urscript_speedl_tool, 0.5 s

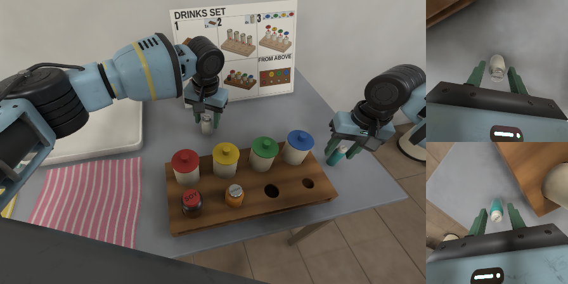R 340 439 308, 0 100 -1, -98 0 20, 45. L -18 441 426, 0 100 1, -93 0 37, 50. Base. Head 12 52. Camera 490, 0 79 62, 100 0 0

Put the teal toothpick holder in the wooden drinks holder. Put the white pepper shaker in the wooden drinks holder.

speedl(in_tool([0.000, -0.001, 0.011, 0.00, 0.00, -0.01]), a=5) # right
rq_move(159) # right
speedl(in_tool([0.000, 0.000, 0.000, 0.00, 0.00, 0.00]), a=5) # left
rq_move(140) # left
set_base([0.000, 0.000, 0.000])
set_head([0.00, 0.00])
